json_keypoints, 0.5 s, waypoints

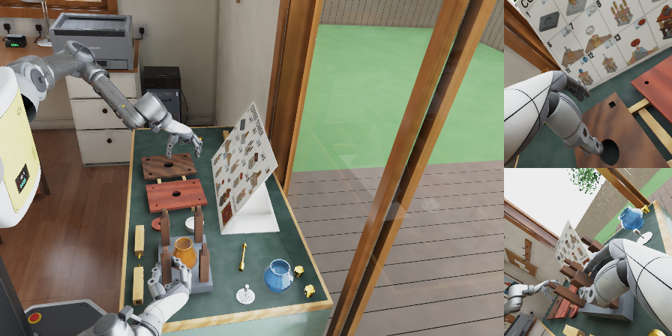R 440 -168 106, -13 99 0, 99 13 0, 18, tips 16 35 133, 25 69 135, 7 69 135, -11 47 60. L 518 396 64, 0 0 -100, -99 -11 0, 90, tips 10 2 134, 26 -104 136, 7 -104 135, -11 -44 71. Base. Camera 452 -827 866, 22 79 -57, 97 -21 9
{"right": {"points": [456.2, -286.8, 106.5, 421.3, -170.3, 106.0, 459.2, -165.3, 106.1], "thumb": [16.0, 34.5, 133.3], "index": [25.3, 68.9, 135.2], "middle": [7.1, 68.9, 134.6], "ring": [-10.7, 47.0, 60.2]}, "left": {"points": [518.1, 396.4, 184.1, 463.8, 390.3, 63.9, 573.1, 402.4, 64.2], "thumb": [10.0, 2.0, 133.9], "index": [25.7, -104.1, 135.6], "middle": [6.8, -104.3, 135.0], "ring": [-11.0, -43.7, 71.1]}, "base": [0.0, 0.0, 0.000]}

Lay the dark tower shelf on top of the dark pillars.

{"right": {"points": [456.1, -286.4, 105.1, 421.6, -169.9, 104.5, 458.7, -165.0, 104.6], "thumb": [15.9, 33.3, 133.3], "index": [25.3, 70.0, 135.2], "middle": [7.0, 70.0, 134.7], "ring": [-10.7, 46.3, 60.5]}, "left": {"points": [518.0, 395.7, 163.6, 468.0, 390.1, 43.5, 568.6, 401.2, 43.7], "thumb": [11.0, -2.0, 133.9], "index": [25.7, -100.1, 135.6], "middle": [6.8, -99.3, 135.0], "ring": [-11.1, -44.0, 70.6]}}
